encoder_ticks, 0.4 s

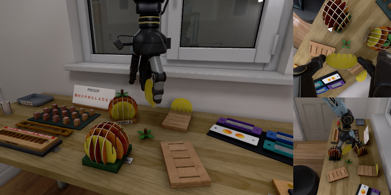R joints 52 39 23 110 -25 36 -26, 573 -359 193, 0 -1 -100, 98 22 0, 95, tips 0 -62 176, 30 113 167, 0 57 178, -30 112 167. Torso joints 596. Camera 87 -297 344, 93 -10 -34, -11 -99 0
2642,2490,2304,3298,1760,2454,1749,95,0,-62,176,30,113,167,0,57,178,-30,112,167,596

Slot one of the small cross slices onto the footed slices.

2589,2435,2253,3401,1792,2388,1958,81,0,-59,176,30,117,163,0,51,178,-30,112,167,596
